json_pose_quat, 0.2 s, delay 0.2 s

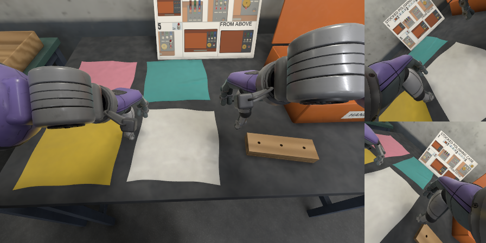R 426 -118 131, 0 0 -100, 98 20 0, 57, tips 15 11 124, 23 83 125, 7 83 125, -10 40 66. L 424 117 85, 0 0 -100, -98 22 0, 57, tips 14 -11 125, 24 -83 126, 7 -83 125, -10 -40 66. Base. Head 0 54. Camera 172 0 442, 59 0 -81, 0 -100 0
{"right": {"position": [0.426, -0.118, 0.131], "rotation": [0.000, -0.634, -0.773, -0.001], "gripper": 0.057, "thumb": [0.015, 0.011, 0.124], "index": [0.023, 0.083, 0.125], "middle": [0.007, 0.083, 0.125], "ring": [-0.010, 0.040, 0.066]}, "left": {"position": [0.424, 0.117, 0.085], "rotation": [0.000, -0.626, 0.780, 0.001], "gripper": 0.057, "thumb": [0.014, -0.011, 0.125], "index": [0.024, -0.083, 0.126], "middle": [0.007, -0.083, 0.125], "ring": [-0.010, -0.040, 0.066]}, "base": [0.000, 0.000, 0.000], "head": [0.000, 0.943]}

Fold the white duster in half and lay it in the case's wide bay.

{"right": {"position": [0.418, -0.082, 0.070], "rotation": [0.000, -0.655, -0.755, 0.000], "middle": [0.007, 0.083, 0.126], "ring": [-0.010, 0.040, 0.067]}, "left": {"position": [0.424, 0.109, 0.049], "rotation": [0.000, -0.633, 0.774, 0.002], "ring": [-0.010, -0.041, 0.065]}, "head": [-0.001, 0.942]}
